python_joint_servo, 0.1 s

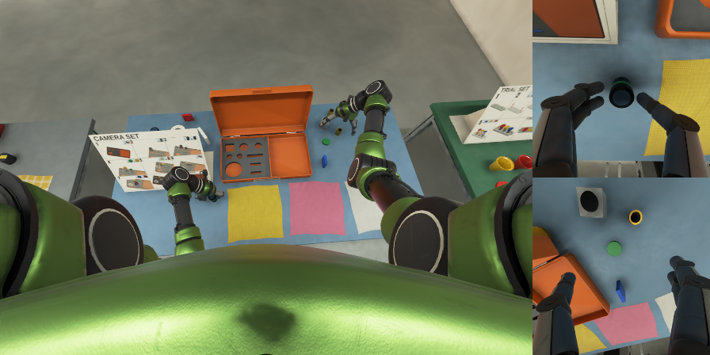R joints 18 33 57 40 -92 87, 648 -334 143, 0 0 -100, -25 -97 0, 126, tips 0 -75 146, 12 74 147, -12 74 147. L joints 21 -15 100 37 -100 71, 343 250 41, 0 0 -100, 0 -100 0, 45, tips 0 30 145, 12 -31 146, -12 -31 146. Torso joints 809. Base. Head 0 69. Camera 90 -1 939, 36 0 -93, 0 -100 0
right.servo_j([0.320, 0.575, 0.991, 0.697, -1.608, 1.521])
right.gripper.move(0.126)
right.move_thumb(0.000, -0.075, 0.146)
right.move_index(0.012, 0.074, 0.147)
right.move_middle(-0.012, 0.074, 0.147)
left.servo_j([0.365, -0.257, 1.750, 0.653, -1.740, 1.240])
left.gripper.move(0.045)
left.move_thumb(0.000, 0.030, 0.145)
left.move_index(0.012, -0.031, 0.146)
left.move_middle(-0.012, -0.031, 0.146)
torso.move(0.809)
base.move(0.000, 0.000, 0.000)
head.move(0.000, 1.199)

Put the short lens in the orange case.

left.servo_j([0.365, -0.257, 1.744, 0.653, -1.735, 1.236])
left.gripper.move(0.052)
left.move_thumb(0.000, 0.035, 0.145)
left.move_index(0.012, -0.034, 0.147)
left.move_middle(-0.012, -0.034, 0.147)
head.move(0.000, 1.197)
